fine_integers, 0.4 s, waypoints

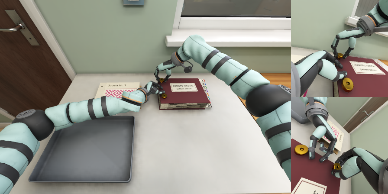R 682 -102 76, 0 0 -100, 27 96 0, 18, tips 13 23 104, 18 53 105, 4 53 105. L 622 -98 63, 18 -85 -50, -98 -19 -2, 4, tips 15 -27 104, 14 -52 105, 5 -37 61. Base. Head -2 31. Camera 245 -2 457, 65 -3 -76, -3 -100 1
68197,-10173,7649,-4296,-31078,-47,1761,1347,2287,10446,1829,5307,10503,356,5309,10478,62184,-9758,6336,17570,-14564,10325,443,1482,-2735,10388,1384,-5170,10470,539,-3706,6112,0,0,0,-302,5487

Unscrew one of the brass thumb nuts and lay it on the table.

66318,-12116,9276,-5197,-30940,-87,308,1370,3785,9975,1746,4506,10241,374,4916,10329,62164,-9833,5761,17612,-14540,10196,542,1257,-2648,10396,1226,-5161,10509,565,-3697,6157,-5,9,2,-302,5490
